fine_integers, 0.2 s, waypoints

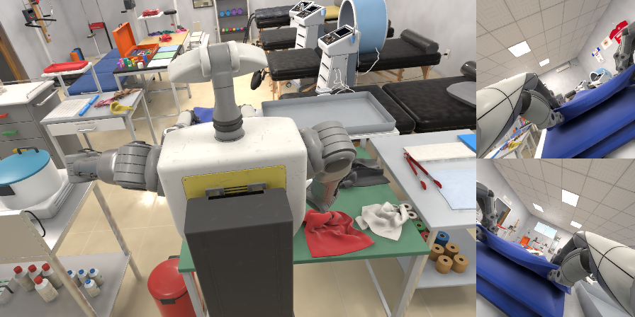R 720 -31 366, 70 28 -66, 66 8 74, 3, tips 16 37 135, 25 56 136, 10 56 136, -12 52 131. L 731 159 366, 69 -31 -65, -66 10 -75, 3, tips 16 -35 135, 25 -54 136, 4 -54 137, -11 -50 130. Base. Camera -543 -16 1028, 82 1 -57, -6 -99 -10
72040,-3076,36554,16045,19683,10088,301,1620,3698,13541,2508,5593,13627,967,5644,13630,-1152,5161,13114,73051,15913,36639,-15639,20065,-10320,343,1580,-3458,13546,2497,-5395,13566,435,-5447,13686,-1118,-5031,13047,0,0,0

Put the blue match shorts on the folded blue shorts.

71788,-3106,36424,16034,19689,10109,0,2227,7935,11527,1980,3255,12545,594,4310,12940,-1152,4673,12875,72896,15859,36482,-15648,20067,-10325,0,2183,-7776,11544,1896,-3066,12483,547,-4033,12909,-1149,-4723,12841,56,1,1
